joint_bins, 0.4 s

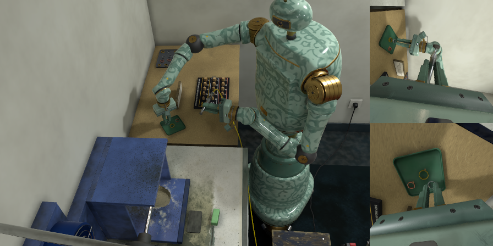R joints 86 30 -110 62 -109 78 -84, 565 -270 36, 0 -3 -100, 100 9 -1, 12. L joints 14 13 -52 122 -4 -34 -55, 413 -84 219, 71 -70 -1, 1 -1 100, 15. Torso joints 383. Base. Camera 851 1018 1358, -20 -67 -72, -92 38 -10

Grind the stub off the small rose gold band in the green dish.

149 90 88 143 89 181 193 28 128 128 128 128 128 128 128 0 128 128 128 128
